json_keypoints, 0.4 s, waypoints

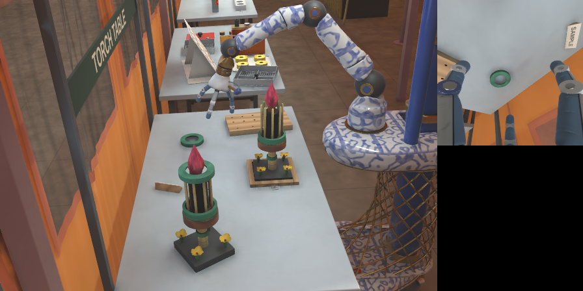R 653 -67 200, 32 2 -95, 91 29 31, 142, tips 0 -82 146, 71 41 147, -71 41 146. Base. Camera 618 1648 985, 1 -87 -49, -100 2 -6
{"arm": {"points": [615.2, -68.8, 313.6, 579.8, -90.2, 174.9, 726.7, -43.4, 224.8], "thumb": [0.0, -82.1, 146.5], "index": [71.0, 41.3, 146.6], "middle": [-70.8, 40.7, 146.1]}, "base": [0.0, 0.0, 0.000]}

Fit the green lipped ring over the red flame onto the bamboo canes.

{"arm": {"points": [647.2, -105.7, 266.8, 618.1, -89.7, 125.8, 766.6, -115.7, 185.4], "thumb": [0.0, -82.7, 146.3], "index": [71.0, 40.6, 146.1], "middle": [-70.7, 40.6, 146.2]}, "base": [0.0, 0.1, 0.000]}
